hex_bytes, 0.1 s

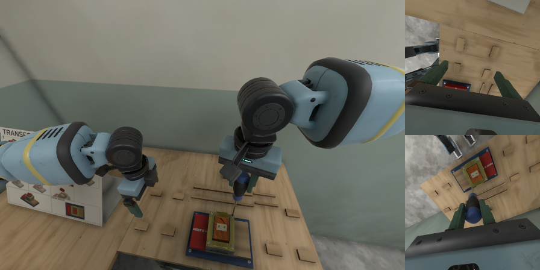R 94 311 205, 1 100 0, -92 1 40, 32. L -175 432 244, 0 100 0, 15 0 99, 106. Head 0 38. Camera 563, 0 62 79, 100 0 0

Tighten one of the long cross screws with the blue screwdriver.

7FF800800804813533CAF80080080080080080008A800800
